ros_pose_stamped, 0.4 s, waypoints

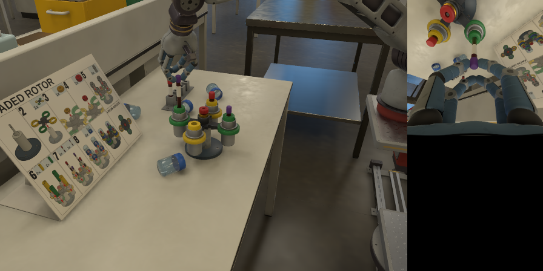R 979 311 238, 26 -29 -92, 71 71 -2, 10, tips 19 -15 146, 18 12 146, -18 7 146, -18 -4 146. Base. Camera 615 1180 601, 26 -81 -52, -95 -30 0
pose: {position: {x: 0.9785, y: 0.3109, z: 0.2383}, orientation: {x: 0.374, y: 0.906, z: -0.086, w: 0.178}}
gripper: {position: 0.0103}
thumb: {thumb_x: 0.0187, thumb_y: -0.0147, thumb_z: 0.1460}
index: {index_x: 0.0184, index_y: 0.0115, index_z: 0.1460}
middle: {middle_x: -0.0184, middle_y: 0.0070, middle_z: 0.1461}
ring: {ring_x: -0.0184, ring_y: -0.0042, ring_z: 0.1461}
base: {forward: 0.0000, left: 0.0000, turn_left: 0.000}

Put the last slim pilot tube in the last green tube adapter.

pose: {position: {x: 0.9784, y: 0.3109, z: 0.1955}, orientation: {x: 0.374, y: 0.906, z: -0.085, w: 0.179}}
gripper: {position: 0.0000}
thumb: {thumb_x: 0.0187, thumb_y: -0.0066, thumb_z: 0.1430}
index: {index_x: 0.0184, index_y: -0.0005, index_z: 0.1413}
middle: {middle_x: -0.0184, middle_y: -0.0056, middle_z: 0.1403}
ring: {ring_x: -0.0184, ring_y: 0.0083, ring_z: 0.1401}
base: {forward: 0.0001, left: 0.0002, turn_left: 0.000}
